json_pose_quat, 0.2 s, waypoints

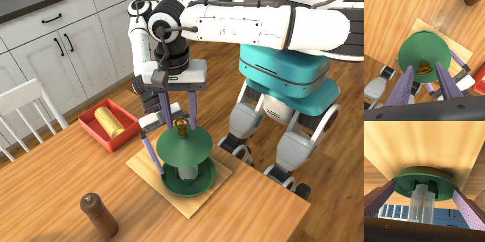R 506 -25 798, 15 70 -69, -98 21 -1, 128. L 513 13 991, 0 0 -100, 68 -73 0, 47. Base. Camera 787 379 1450, -43 -57 -70, -74 67 -9
{"right": {"position": [0.506, -0.025, 0.798], "rotation": [0.305, -0.581, 0.714, 0.245], "gripper": 0.128}, "left": {"position": [0.513, 0.013, 0.991], "rotation": [0.001, -0.931, -0.364, 0.001], "gripper": 0.047}, "base": [0.000, 0.000, 0.000]}

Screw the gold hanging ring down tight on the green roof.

{"right": {"position": [0.505, -0.026, 0.791], "rotation": [0.298, -0.582, 0.717, 0.242]}, "left": {"position": [0.514, 0.013, 0.990], "rotation": [0.001, -0.823, -0.568, 0.001]}}
